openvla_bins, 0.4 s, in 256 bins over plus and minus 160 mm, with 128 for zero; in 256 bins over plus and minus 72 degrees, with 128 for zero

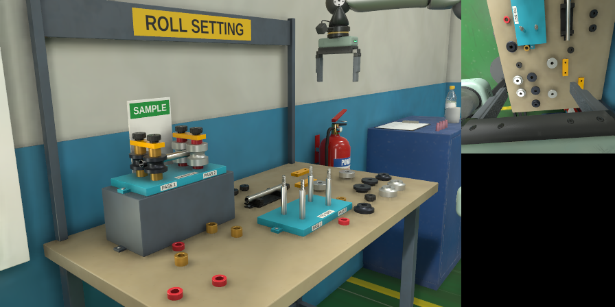R 330 -234 1273, 3 98 20, -74 -11 66, 110. Base. Camera 1272, -3 -98 -20

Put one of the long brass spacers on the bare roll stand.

128 128 128 128 128 128 255 224 128 128
